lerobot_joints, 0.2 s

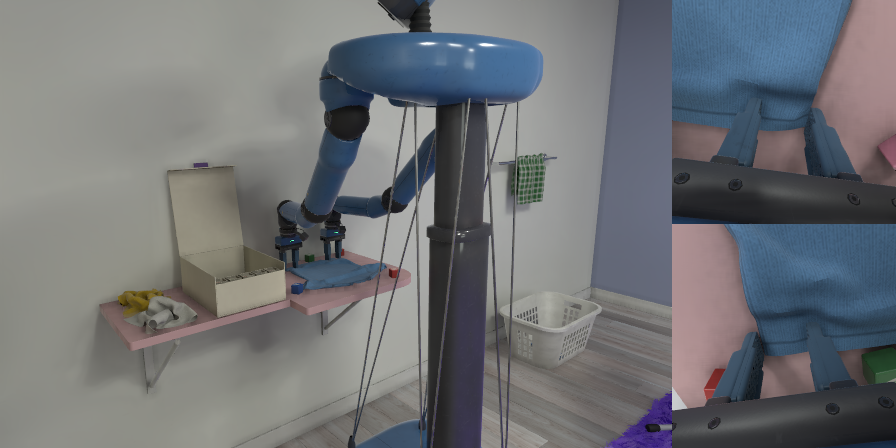R joints -9 34 55 0 -88 9, 639 -131 15, 0 0 -100, 0 100 0, 42. L joints -14 36 51 0 -87 14, 638 81 15, 0 0 -100, -1 100 0, 42. Torso joints 704. Base. Camera -892 1002 556, 78 -59 -21, -60 -80 -1
{"right_j1.pos": -8.9, "right_j2.pos": 34.1, "right_j3.pos": 54.9, "right_j4.pos": -0.1, "right_j5.pos": -88.2, "right_j6.pos": 8.8, "right_grip.pos": 45, "left_j1.pos": -13.9, "left_j2.pos": 36.1, "left_j3.pos": 51.3, "left_j4.pos": -0.2, "left_j5.pos": -86.8, "left_j6.pos": 14.3, "left_grip.pos": 45, "t1.pos": 703.8, "forward.pos": 0.0, "left.pos": 0.0, "turn_left.pos": 0.0}

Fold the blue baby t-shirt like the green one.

{"right_j1.pos": -8.9, "right_j2.pos": 34.2, "right_j3.pos": 54.3, "right_j4.pos": -0.4, "right_j5.pos": -87.9, "right_j6.pos": 8.8, "right_grip.pos": 45, "left_j1.pos": -13.9, "left_j2.pos": 36.3, "left_j3.pos": 50.8, "left_j4.pos": -0.2, "left_j5.pos": -86.5, "left_j6.pos": 14.3, "left_grip.pos": 45, "t1.pos": 703.6, "forward.pos": 0.2, "left.pos": 0.1, "turn_left.pos": 0.0}
